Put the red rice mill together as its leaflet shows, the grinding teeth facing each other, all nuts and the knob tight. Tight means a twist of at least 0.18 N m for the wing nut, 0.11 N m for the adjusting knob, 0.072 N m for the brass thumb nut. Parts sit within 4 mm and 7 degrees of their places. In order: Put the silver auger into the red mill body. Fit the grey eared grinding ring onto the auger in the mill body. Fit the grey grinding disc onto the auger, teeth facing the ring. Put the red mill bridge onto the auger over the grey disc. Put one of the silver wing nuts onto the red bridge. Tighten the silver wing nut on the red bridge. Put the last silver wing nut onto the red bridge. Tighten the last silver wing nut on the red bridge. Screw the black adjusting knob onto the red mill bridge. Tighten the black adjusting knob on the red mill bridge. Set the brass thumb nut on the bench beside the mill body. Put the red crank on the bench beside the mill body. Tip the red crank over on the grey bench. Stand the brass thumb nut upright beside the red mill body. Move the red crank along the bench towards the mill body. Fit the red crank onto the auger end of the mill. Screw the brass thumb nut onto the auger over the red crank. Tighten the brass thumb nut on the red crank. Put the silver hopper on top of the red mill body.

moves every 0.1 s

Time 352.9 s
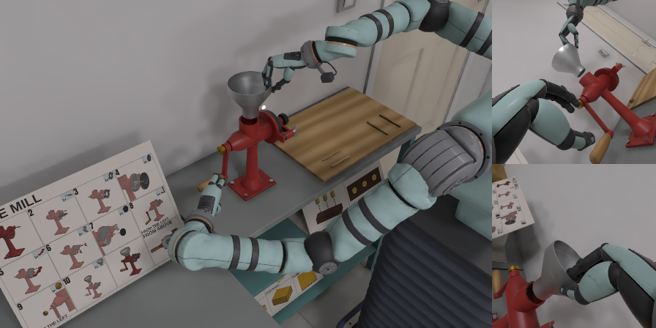C541 R513650496464593508409464518000t514530604i520542605m507540605e615616527 L482695447515564575488577437042t513488604i520434605m506433605e541699408

hold
R502498500
R502499500
R502500500500500501500
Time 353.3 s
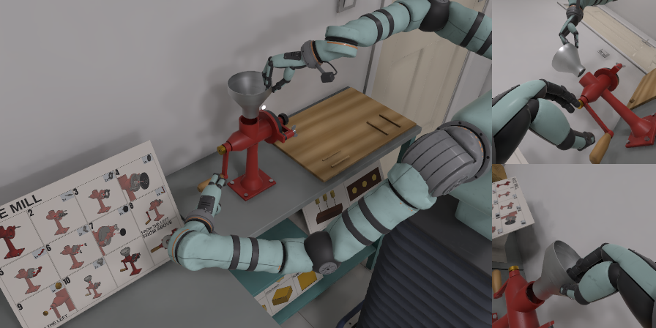C541 R513650496464593508409464518000t514530604i520542605m507540605e615616527 L482695447515564575488577437042t513488604i520434605m506433605e541699408

R502502500501500502500
R502503500t502515495
R502503499500500502500
R502504499500500502500
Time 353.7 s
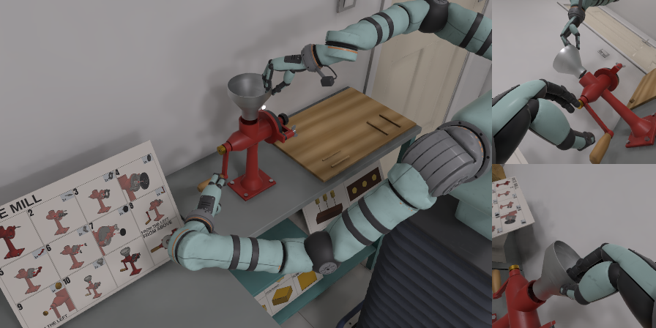C541 R513652495463592508409462518000t513530604i520542605m507540605e615618528 L482695447515564575488577437042t513488604i520434605m506433605e541699408

R502503500501500502500e499498498
R502502500e499496497
R502500500500500501500e499498498
Re498499498
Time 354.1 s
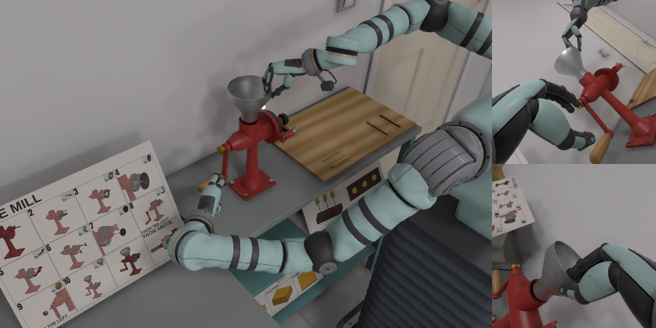C541 R513654496461592509410460517000t513530604i520542605m506540605e615617528 L482695447515564575488577437042t513488604i520434605m506433605e541699408

hold
hold
hold
R502498498
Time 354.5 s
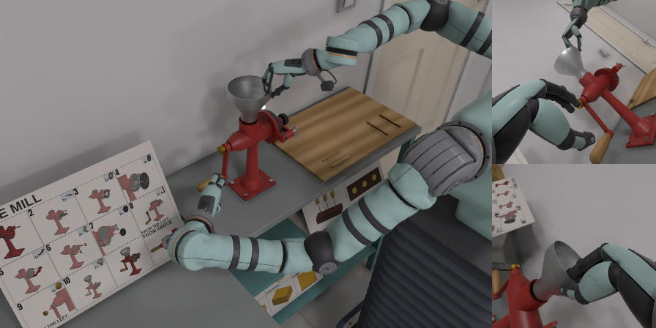C541 R513654496461592509410460517000t513530604i520542605m506540605e615616527 L482695447515564575488577437042t513488604i520434605m506433605e541699408

hold
R502499499
R502500500t501515495i499495498
R502501500
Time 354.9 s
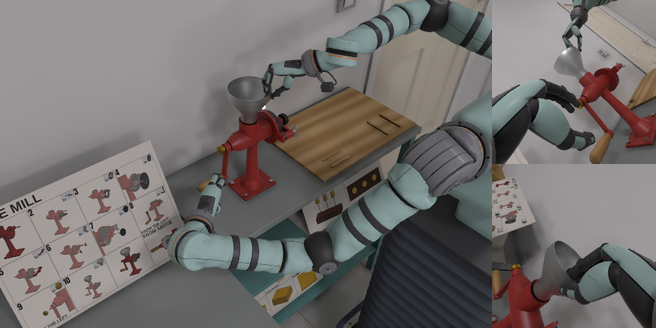C541 R513655495461592509410460517000t513530604i520542605m506540605e615616527 L482695447515564575488577437042t513488604i520434605m506433605e541699408

R502501500
R502501499
R502500499
R502500500
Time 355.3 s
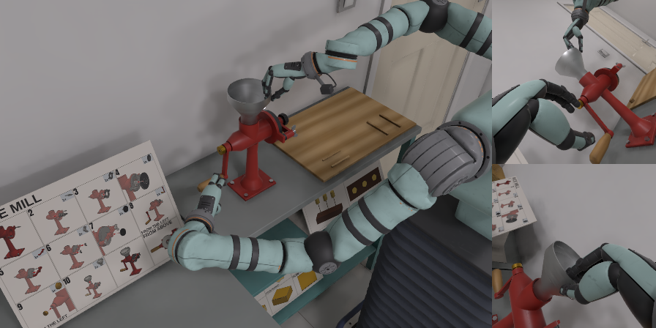C541 R513656495461592509410460517000t513530604i521542605m507540605e614617527 L482695447515564575488577437042t513488604i520434605m506433605e541699408

R502500500
R502500500
hold
hold
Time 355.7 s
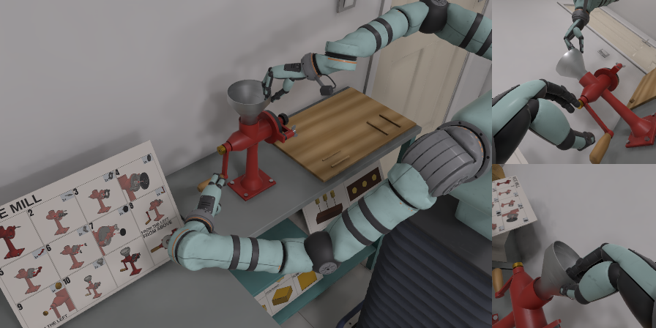C541 R513657495461592509410460517000t513530604i521542605m507540605e614618527 L482695447515564575488577437042t513488604i520434605m506433605e541699408

hold
R502499500
R502501500
R502502500
R502502500
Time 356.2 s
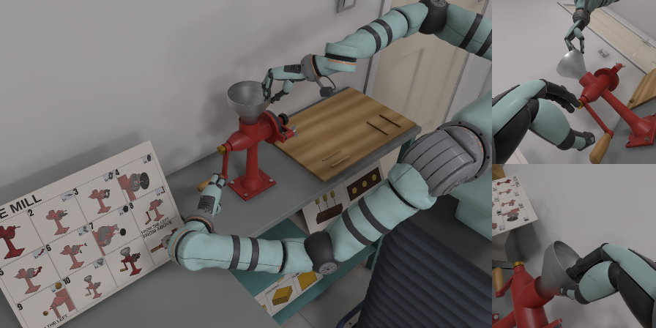C541 R513658495461592509410460517000t513530604i521542605m507540605e614618527 L482695447515564575488577437042t513488604i520434605m506433605e541699408

R502502500
R502502499
R502501499
R502500500
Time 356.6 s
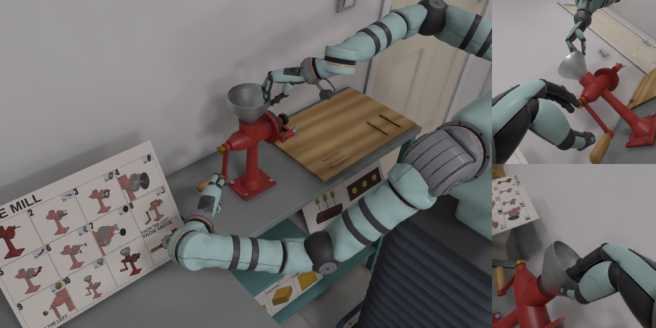C541 R513659495461592509410460517000t513530604i521542605m507540605e614619527 L482695447515564575488577437042t513488604i520434605m506433605e541699408

hold
R502499500
hold
hold
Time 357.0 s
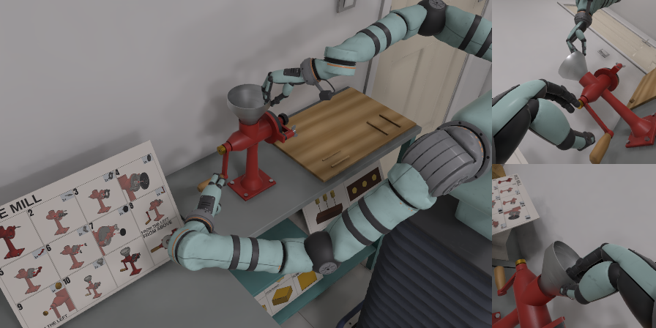C541 R513660495461592509410460517000t513530604i521542605m507540605e614619528 L482695447515564575488577437042t513488604i520434605m506433605e541699408

Rt501512496i499497499m498493495
Rt500504499i500499500m499498499
Rt500499500i500501500m500501500
Rt500498500i500501500m500501500
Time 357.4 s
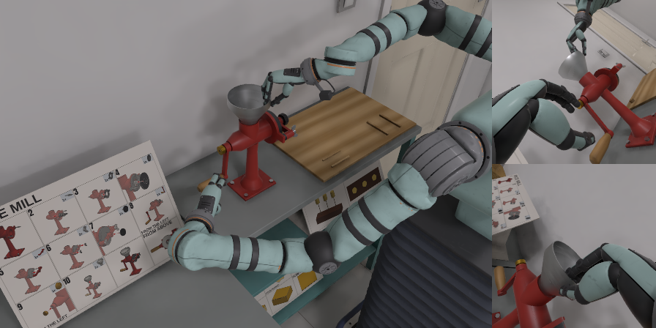C541 R513660495461592509410460517002t513528605i521543606m507541605e614619528 L482695447515564575488577437042t513488604i520434605m506433605e541699408

Rt500498500i500502500m500502500
Rt500499500i500501499m500503500
Rt501496500i501509500m500507500
Rt500490499i500516499m500513499
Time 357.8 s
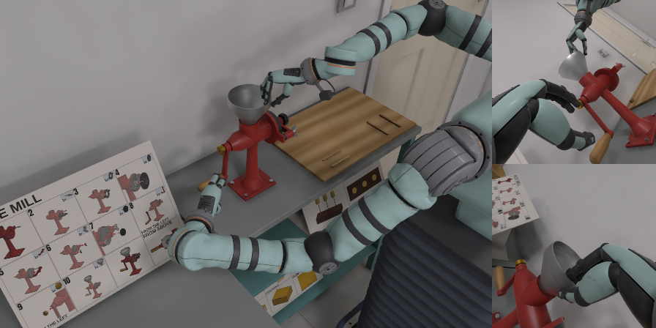C541 R513660495461592509410460517009t513524605i521545606m507546605e614619528 L482695447515564575488577437042t513488604i520434605m506433605e541699408

Rt500488499i500519498m500514500
Rt500493499i499513499m499512500
Rt500499500i499505500
Rt500503500
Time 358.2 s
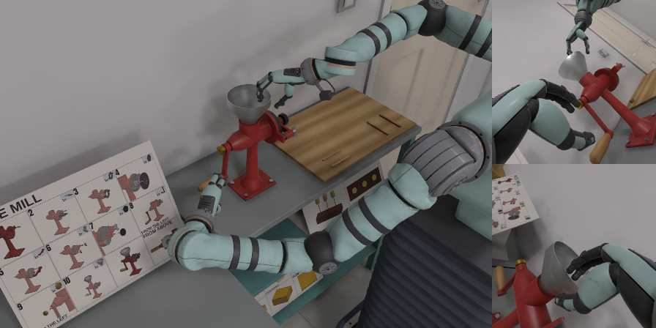C541 R513660495461592509410460517031t513516604i520560605m506559605e614619528 L482695447515564575488577437042t513488604i520434605m506433605e541699408

hold
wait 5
R502497500
R502491500
R502484500
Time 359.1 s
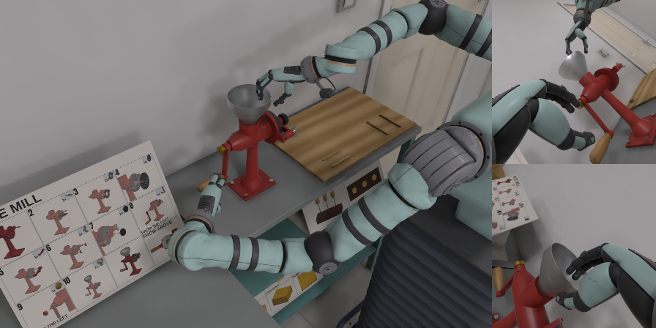C541 R513658495461592509410460517028t513519604i520560605m506560605e614619528 L482695447515564575488577437042t513488604i520434605m506433605e541699408

R504478501
R507476504
R513479509
R519484513
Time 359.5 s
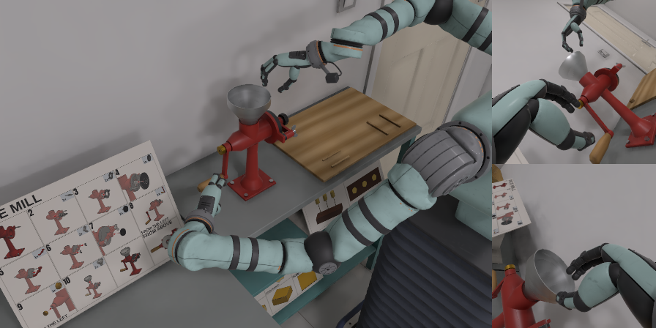C541 R516649498461591509410459517028t513519604i520560605m506560605e617613530 L482695447515564575488577437042t513488604i520434605m506433605e541699408

R522489516
R522493517
R523495517e518499521
R523495516
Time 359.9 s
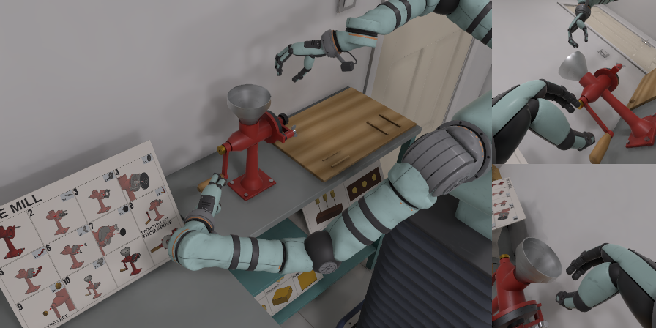C541 R526646506460591509410459517028t513519604i520560605m506560605e625610539 L482695448515564575488577437042t513488604i520434605m506433605e541699408

R522495516
R522495516
R518496513
R512497508
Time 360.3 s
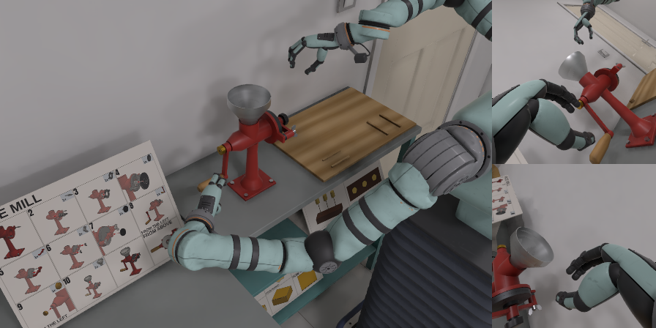C541 R533645511460591509410459517028t513519604i520560605m506560605e633608546 L482695447515564575488577437042t513488604i520434605m506433605e541699408

R507498504
R503498501
hold
hold
